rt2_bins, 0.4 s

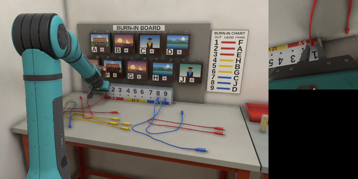R 759 242 846, 71 11 -70, -15 99 0, 24. Camera -325 -465 1277, 86 41 -30, 43 -90 -1

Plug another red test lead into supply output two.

0 112 151 160 128 129 163 199
